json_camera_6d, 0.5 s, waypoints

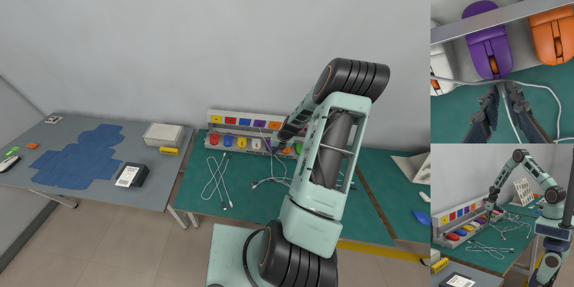R 348 57 878, 2 51 86, 99 13 -10, 14. Base. Camera 771, 0 -65 -76
{"arm": {"position": [0.348, 0.057, 0.878], "rotation": [0.158, -0.854, 0.496, 0.987, 0.126, -0.098], "gripper": 0.014}, "base": [0.000, 0.000, 0.000]}

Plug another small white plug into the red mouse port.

{"arm": {"position": [0.346, 0.051, 0.864], "rotation": [0.158, -0.853, 0.497, 0.987, 0.126, -0.098], "gripper": 0.022}, "base": [0.000, 0.000, 0.000]}
